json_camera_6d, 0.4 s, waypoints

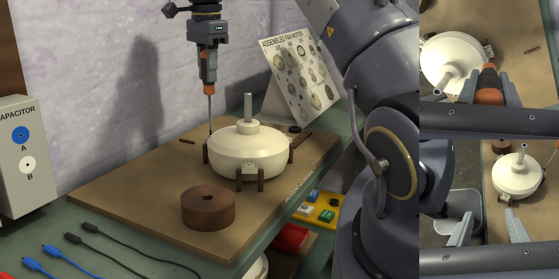R 292 -224 893, -37 89 -27, -83 -19 53, 46. L -4 -146 850, 3 93 37, -47 -31 83, 29. Base. Camera 405, -3 -93 -37
{"right": {"position": [0.292, -0.224, 0.893], "rotation": [-0.415, -0.424, -0.805, -0.830, -0.187, 0.526], "gripper": 0.046}, "left": {"position": [-0.004, -0.146, 0.850], "rotation": [-0.881, 0.197, -0.429, -0.471, -0.311, 0.825], "gripper": 0.029}, "base": [0.000, 0.000, 0.000]}

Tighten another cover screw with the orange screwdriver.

{"right": {"position": [0.292, -0.224, 0.893], "rotation": [-0.414, -0.424, -0.805, -0.830, -0.188, 0.525], "gripper": 0.046}, "left": {"position": [-0.004, -0.143, 0.854], "rotation": [-0.912, -0.125, 0.391, 0.409, -0.344, 0.845], "gripper": 0.000}, "base": [0.000, 0.000, 0.000]}
